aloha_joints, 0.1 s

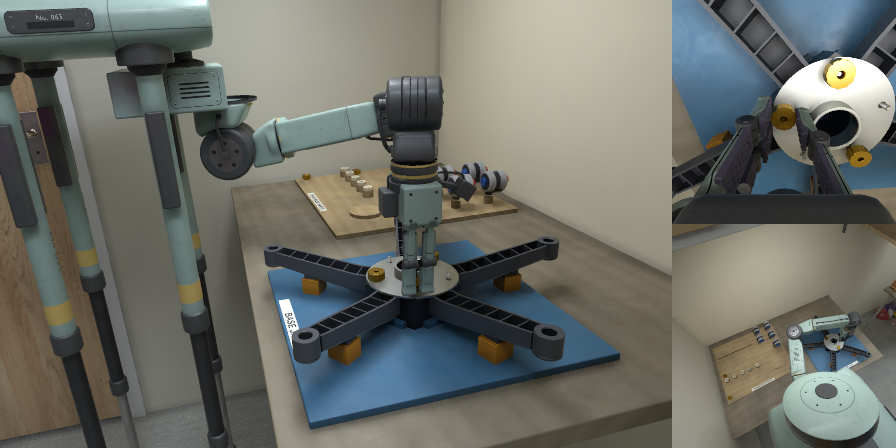R joints 16 99 80 97 -101 -99 72, 441 -467 91, 0 0 -100, 12 99 0, 25. Torso joints 594. Base. Camera 181 -1066 419, 23 91 -35, 96 -26 -6
[0.276, 1.732, 1.397, 1.693, -1.758, -1.720, 1.261, 0.21, 0.594, 0.000, 0.000, 0.000]

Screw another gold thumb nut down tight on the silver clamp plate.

[0.283, 1.699, 1.368, 1.693, -1.729, -1.755, 1.713, 0.17, 0.595, 0.000, 0.000, 0.000]
